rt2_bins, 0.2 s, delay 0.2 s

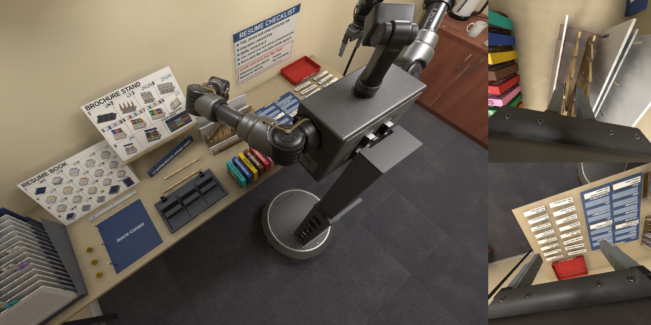R 425 -470 430, 0 0 -100, 0 100 0, 110. L 573 230 161, 0 0 -100, 100 -4 0, 22. Base. Camera -186 563 1184, 42 -25 -87, -55 -83 -3

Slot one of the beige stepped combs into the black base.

0 128 128 128 128 128 128 0 128 128 126 128 128 128 205 128 128 128
